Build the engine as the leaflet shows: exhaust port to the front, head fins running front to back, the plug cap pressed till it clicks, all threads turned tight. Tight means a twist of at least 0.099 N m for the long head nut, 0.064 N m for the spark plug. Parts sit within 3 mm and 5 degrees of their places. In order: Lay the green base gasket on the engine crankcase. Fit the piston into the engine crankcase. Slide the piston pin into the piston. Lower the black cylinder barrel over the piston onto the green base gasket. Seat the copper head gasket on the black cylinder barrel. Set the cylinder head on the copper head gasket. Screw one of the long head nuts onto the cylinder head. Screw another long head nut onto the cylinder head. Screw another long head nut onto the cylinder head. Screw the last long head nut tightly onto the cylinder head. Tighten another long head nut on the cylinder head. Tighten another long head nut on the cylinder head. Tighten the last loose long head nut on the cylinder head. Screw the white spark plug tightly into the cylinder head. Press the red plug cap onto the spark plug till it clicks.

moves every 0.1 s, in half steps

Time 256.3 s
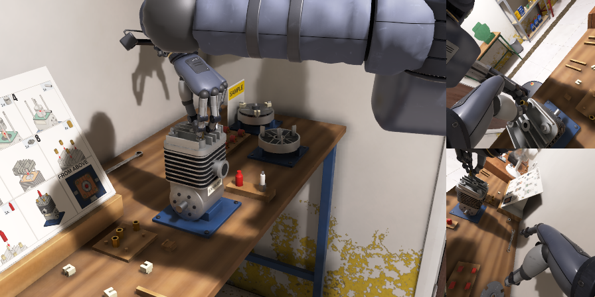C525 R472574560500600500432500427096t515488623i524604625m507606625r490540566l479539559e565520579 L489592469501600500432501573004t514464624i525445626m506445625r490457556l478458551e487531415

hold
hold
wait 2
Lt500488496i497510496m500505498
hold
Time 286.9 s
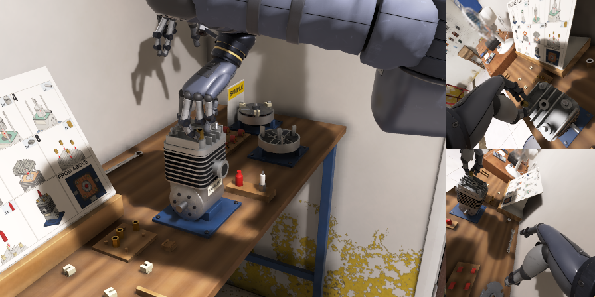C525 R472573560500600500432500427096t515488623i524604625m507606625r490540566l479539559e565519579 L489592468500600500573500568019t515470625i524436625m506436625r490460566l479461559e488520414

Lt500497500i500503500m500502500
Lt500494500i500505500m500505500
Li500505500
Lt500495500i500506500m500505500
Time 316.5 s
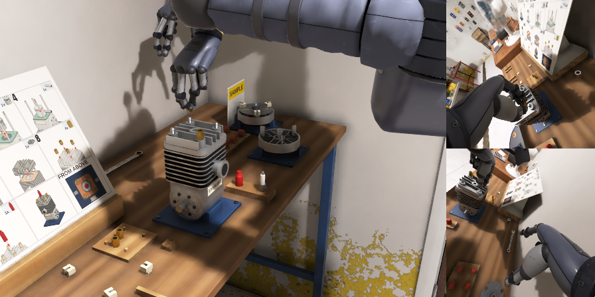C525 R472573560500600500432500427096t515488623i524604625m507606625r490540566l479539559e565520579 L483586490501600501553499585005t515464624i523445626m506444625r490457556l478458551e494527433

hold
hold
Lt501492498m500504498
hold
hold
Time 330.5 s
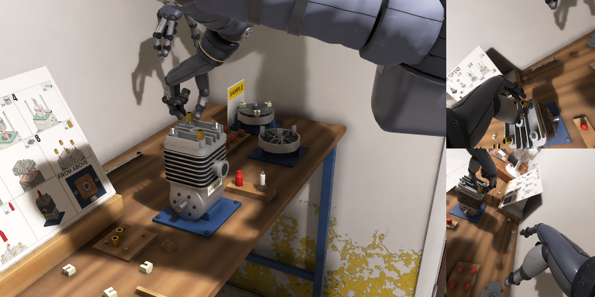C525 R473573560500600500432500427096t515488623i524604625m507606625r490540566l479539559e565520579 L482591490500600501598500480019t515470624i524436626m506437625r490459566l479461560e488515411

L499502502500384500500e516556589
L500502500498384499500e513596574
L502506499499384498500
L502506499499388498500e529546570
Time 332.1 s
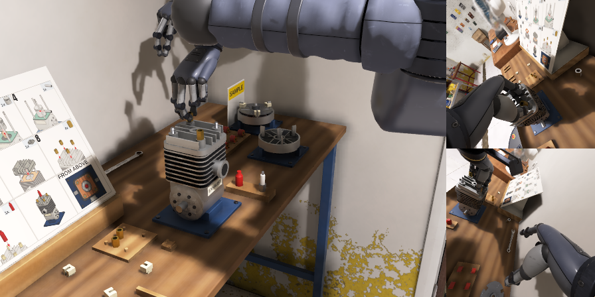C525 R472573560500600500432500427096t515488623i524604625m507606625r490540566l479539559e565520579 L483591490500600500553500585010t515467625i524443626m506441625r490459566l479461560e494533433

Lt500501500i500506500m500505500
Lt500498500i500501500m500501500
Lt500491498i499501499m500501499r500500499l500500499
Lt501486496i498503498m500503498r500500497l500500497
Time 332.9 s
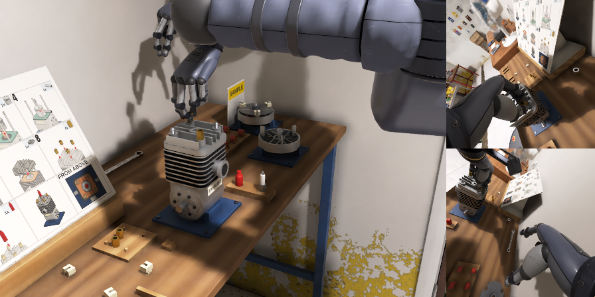C525 R472574560500600500432500427096t515488623i524604625m507606625r490540566l479539559e565520579 L483591490500600500561500579006t515465624i524444626m506443625r490460562l479461556e494532432

L499502496500606500500r500500497l500500498e468486427
L499502496502614501500
L499504498500614500500t501486495i498506497m499506497r500500497l500500498e470486405
L499504498500614500500
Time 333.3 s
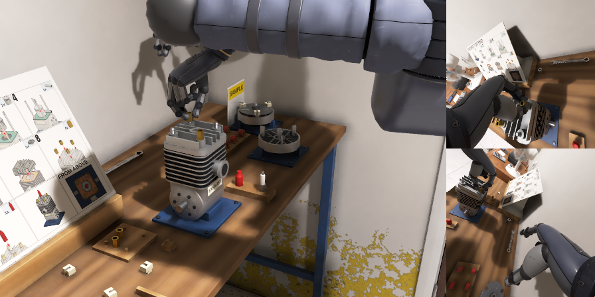C525 R472573560500600500432500427096t515488623i524604625m507606625r490540566l479539559e565520579 L483591490500600500600500509006t516465625i524445626m507444625r491460559l479460553e487530415

L499502498500614500500
L499502498500616500500m500505498r499499498l500499499
L499502498500608500500e494490405
L499502498502598499500t499488496i498509497l500499499
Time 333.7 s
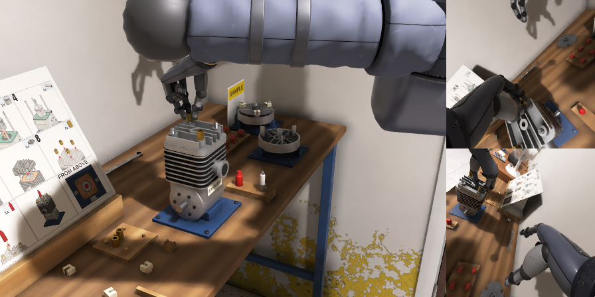C525 R472574560500600500432500427096t515488623i524604625m507606625r490540566l479539559e565520579 L483592490500600499573500432004t517463624i524443626m506445625r490459557l479459552e484529395

L498502499502590499500t498489497r500498499l500499499
L498502501502582499500e502490469
L498502499501574498500
L498502499500570500500
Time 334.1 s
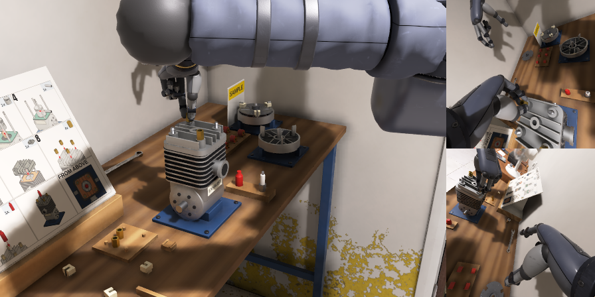C525 R472573560500600500432500427096t515488623i524604625m507606625r490540566l479539559e565520579 L482591490500600500520500402004t517463624i524444626m506445625r490457556l478458551e484528387

L498502499500570500500
L498502499500570500500t497489496e498534514
L498502499500572500500
L498502499500582500500e500534546
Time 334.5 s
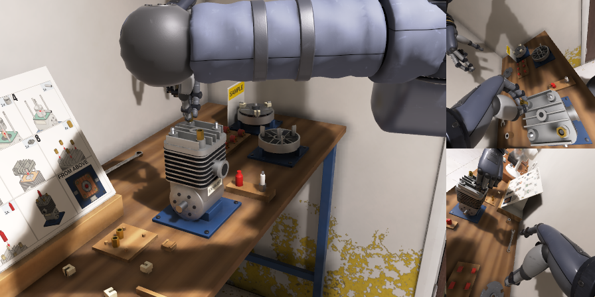C525 R472573560500600500432500427096t515488623i524604625m507606625r490540566l479539559e565520579 L482591490500600499468499405004t517463624i524444626m506445625r490457556l478458551e484536390

L500504500500596500500
L500504500500606500500
L500504500500612500500e516506610
L500504500500614500500
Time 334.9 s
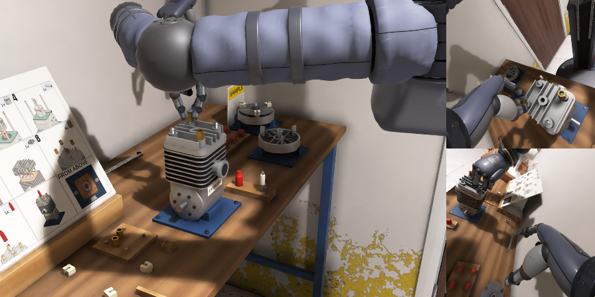C525 R472573560500600500432500427096t515488623i524604625m507606625r490540566l479539559e565519579 L482592490500600500412500453004t516463624i524444626m506445625r490457556l478458551e486541409

L500504500500616500500
L501504498499616502500e543478619
L501502498499616502500
L501502498499590502500
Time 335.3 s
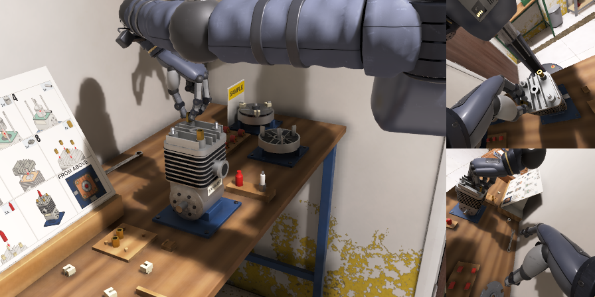C525 R472574560500600500432500427096t515488623i524604625m507606625r490540566l479539559e565520579 L482592490501600501407500536004t515464624i524444626m506445625r490457556l478458551e495539434

L499502498498544501500
L499502498
hold
hold
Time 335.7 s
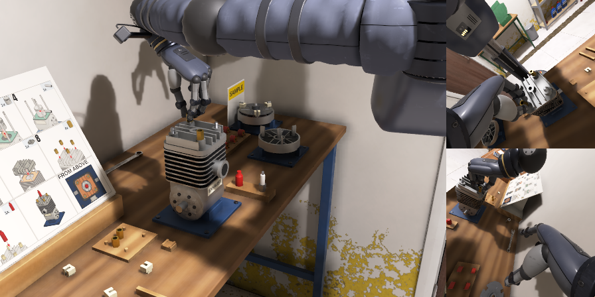C525 R472573560500600500432500427096t515488623i524604625m507606625r490540566l479539559e565520579 L482592490500600499416501554004t515464624i524445626m506445625r490457556l478458551e498538439

hold
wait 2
Lt498491497i498507497m500502499
hold
Lt499490497
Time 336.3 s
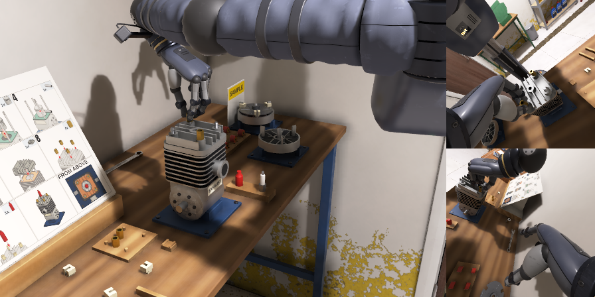C525 R472573560500600500432500427096t515488623i524604625m507606625r490540566l479539559e565520579 L482592490500600499416500553004t514464624i524445625m506445625r490457556l478458551e497538438

Lt499492498i498506498
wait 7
Lt501492497
hold
hold
Lt501491497i499507497
Lt501490497
Lt501489497i498508497m500504498
Lt501488496
hold
hold
hold
hold
hold
hold
Lt501489497
Lt501495499i499504499m500502499
Lt500501500i500499500m500499500
Lt500501500i500498500m500498500
Lt500503500i500497500m500497500
Lt500503500i500496500m500496500
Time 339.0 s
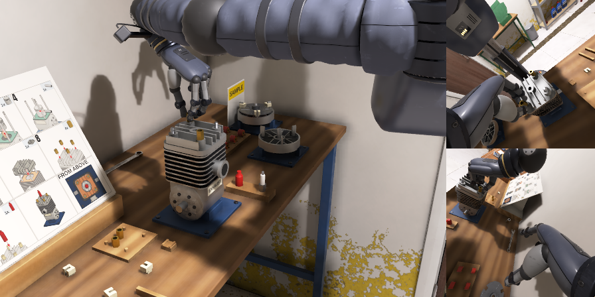C525 R472573560500600500432500427096t515488623i524604625m507606625r490540566l479539559e565520579 L482592490500600499415500553009t514466624i524443626m506442625r490457556l478458551e497538438

Lt500505500i500493500m500494500r500501502l500501502
Lt501503500i500495500m500495500r500501504l500501503
Lr500503505l501503504
Lr500501506l501501505
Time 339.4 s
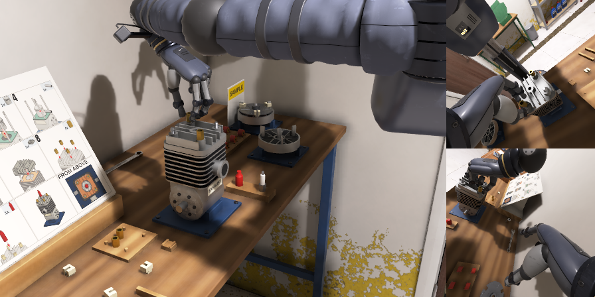C525 R472573560500600500432500427096t515488623i524604625m507606625r490540566l479539559e565520579 L482592490500600499415500553019t515470624i524437626m506436625r490459560l478460554e497538438

hold
L500502500502472501500r500499503l500500503e485492477
L500502500502426501500r500500502
L499502498500394500500r500500502l500500502e453506405
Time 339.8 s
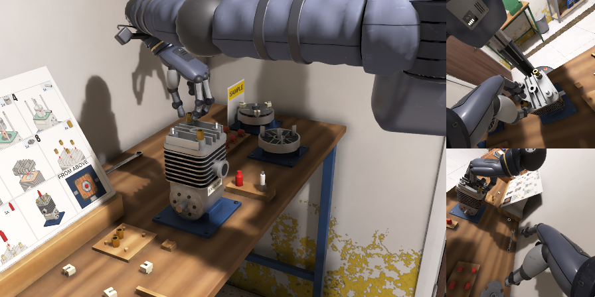C525 R473574560500600500432500427096t515488623i524604625m507606625r490540566l479539559e565520579 L482592490499600500405499531019t515470624i524437626m506436625r490459564l478461558e494538433

L497502495501384498500
L499500496502384499500r500500501e457504373
L502500499502384501500
L502500501500384500500e480488381
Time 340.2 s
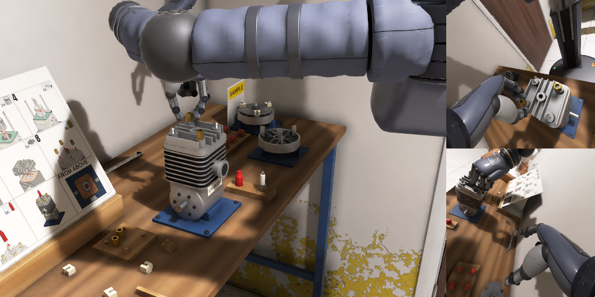C525 R472574560500600500432500427096t515488623i524604625m507606625r490540566l479539559e565520579 L482592490499600499414499449019t515470624i524437626m506436625r490459566l478460560e486540407

L502500501502386499500e489472396
L502500499504398499500e494448415
L502500499504416499500
L502502499502428501500e503432472
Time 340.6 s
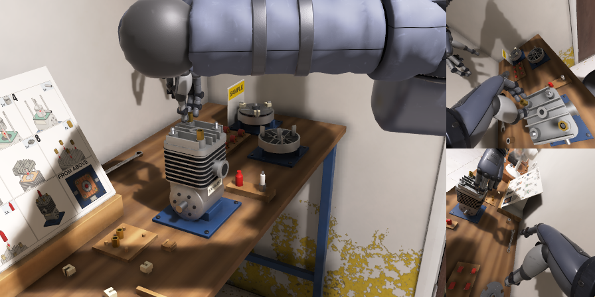C525 R472573560500600500432500427096t515488623i524604625m507606625r490540566l479539559e565520579 L482592489500600500472500404019t515470624i524437626m506436625r490459566l478460560e484531390

L502502501500432500500
L502502501501436498500
L504502501501438498500e505464505
L502502499500440500500e499508498
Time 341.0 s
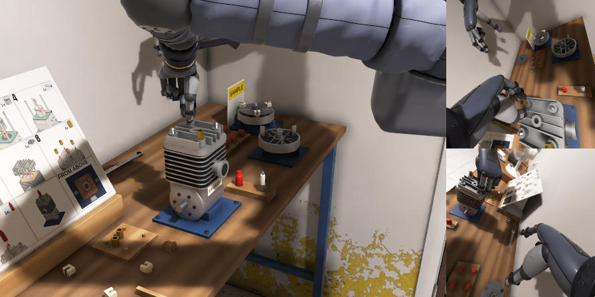C525 R472573560500600500432500427096t515488623i524604625m507606625r490540566l479539559e565520579 L482592489500600500519500402019t515470624i524437626m506436625r490459566l478460560e485519390

L502502501500432500500e494550500
L498502499500414500500e493580512
L498502501500400500500
L499502502499390502500
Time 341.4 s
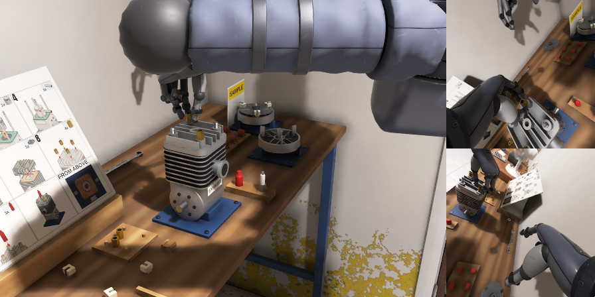C525 R472573560500600500432500427096t515488623i524604625m507606625r490540566l479539559e565520579 L482592489501600500572499430019t515470624i524437626m506436625r490459566l478460560e484532393

L501500504499386502500
L501502502500384500500e513500607
L501502502498382499500
L500502500496382501500e528502605
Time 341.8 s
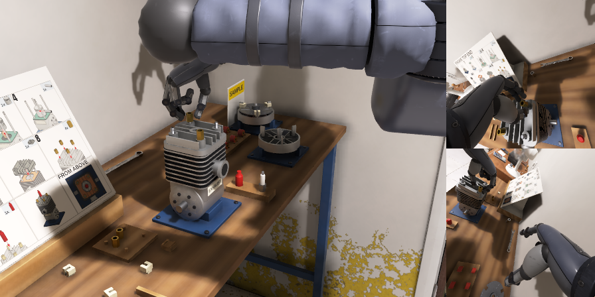C525 R472573560500600500432500427096t515488623i524604625m507606625r490540566l479539559e565520579 L482592490500600501600500508019t515470624i524437626m506436625r490459566l478460560e487535414

L502504501498384499500e532510596
L502502501498384499500e534496584
L502502499498396499500e530476572
L500500500498438499500
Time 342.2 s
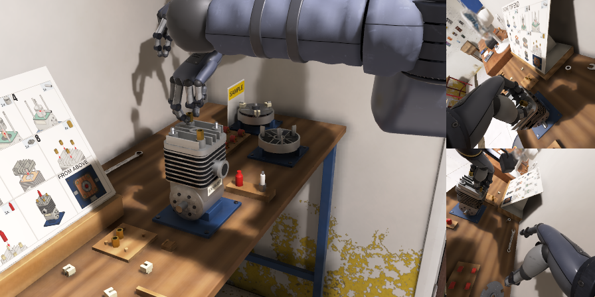C525 R472574560500600500432500427096t515488623i524604625m507606625r490540566l479539559e565520579 L483592490500600500561500579019t515470624i524437626m506436625r490459566l478460560e493534432

L500500500500478500500e507486514
hold
hold
hold
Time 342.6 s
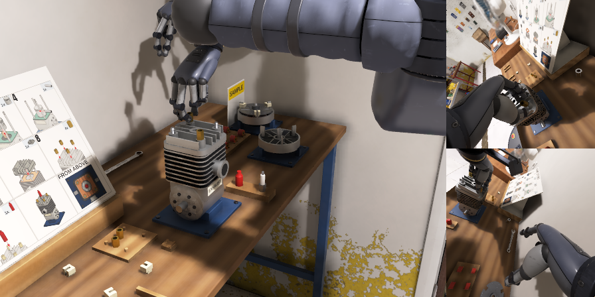C525 R472573560500600500432500427096t515488623i524604625m507606625r490540566l479539559e565520579 L483592490500600500553500585019t515470624i524437626m506436625r490459566l478460560e494533433

hold
hold
Lt500495500i499506500m500504500
hold
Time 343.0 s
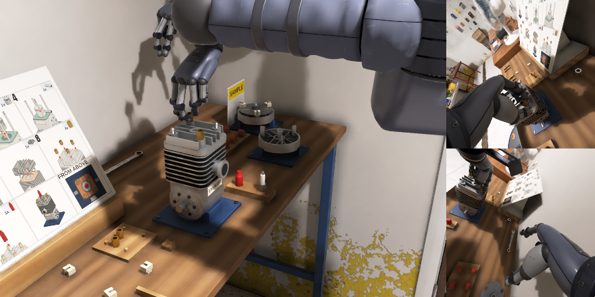C525 R472574560500600500432500427096t515488623i524604625m507606625r490540566l479539559e565520579 L483592490500600500553500585017t515469624i524438626m506437625r490459566l478460560e494533433

Lt500495500i500506500m500505500
Lt500495500i500506500m500505500
Lt500501500i500506500m500505500
Li500502499m500505500
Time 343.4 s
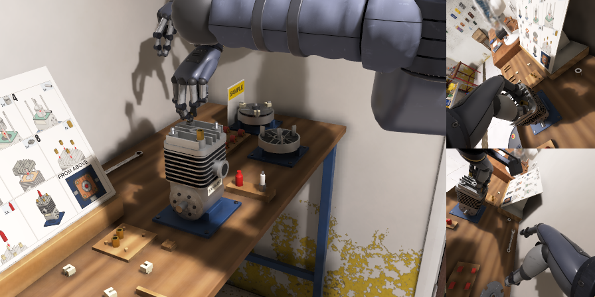C525 R472573560500600500432500427096t515488623i524604625m507606625r490540566l479539559e565520579 L483592490500600500553500585008t515466625i524444627m506442626r490459566l478460560e494533433

Lt500494498i499504498m500501499
Lt501487497i499504498m500502498r500500498l501500498
L502502501500512500500t501487496r500500497
L500502500500552500500t500489497i499505499l501500497
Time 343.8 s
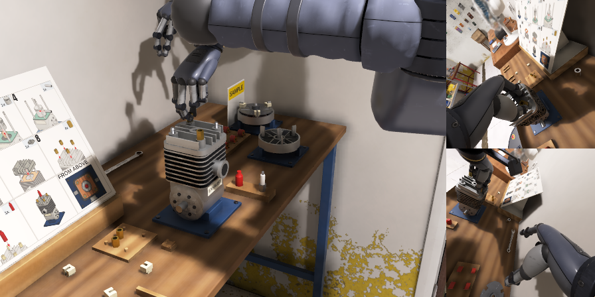C525 R472574560500600500432500427096t515488623i524604625m507606625r490540566l479539559e565520579 L483592490500600500556500583006t516464624i524444626m506442625r490459564l479460558e494533433

L499502498500592500500t500491497i498506498m500504498r500500497e473488445
L499502496500612500500m500505498r500500497l500500498e467494423
L499502496500614500500t501490497m500506498r500500497l500500498
L499502496500614500500t501488496i499506497r500500497l500500498
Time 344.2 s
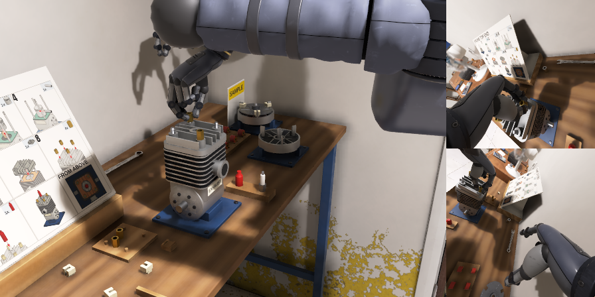C525 R472573560500600500432500427096t515488623i524604625m507606625r490540566l479539559e565520579 L483592490500600500598500522006t516465624i524445626m506443625r490460561l479460555e488531418

L499502498500614500500t501486496i499507498m500505498l500499498
L499502498500616500500r500499497l500499498
L497502497501614498500m500505497l500499498
L497502497502604499500t500487496i498507497l500499498e497492412
